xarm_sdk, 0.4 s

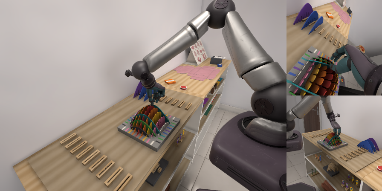R 504 76 135, 0 0 -100, 26 -97 0, 13, tips 15 33 124, 24 61 125, 6 61 125, -10 40 66, -21 39 60. Base. Camera 14 503 524, 71 -52 -48, -61 -79 -5
arm.set_servo_cartesian([504.0, 75.9, 135.4, -179.8, 0.0, 15.2])
arm.set_gripper_position(115)
arm.move_thumb(15.1, 33.2, 124.0)
arm.move_index(23.5, 61.4, 125.4)
arm.move_middle(5.8, 61.0, 125.3)
arm.move_ring(-9.5, 40.3, 65.6)
arm.move_little(-21.3, 38.7, 59.5)
base.move(0.0, 0.0, 0.0)

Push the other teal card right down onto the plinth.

arm.set_servo_cartesian([503.4, 75.4, 119.6, -180.0, 0.0, 15.1])
arm.set_gripper_position(121)
arm.move_thumb(14.8, 31.8, 124.4)
arm.move_middle(5.7, 61.7, 124.8)
arm.move_ring(-9.6, 40.3, 65.3)
arm.move_little(-21.1, 38.6, 59.5)
base.move(0.0, -0.1, 0.0)
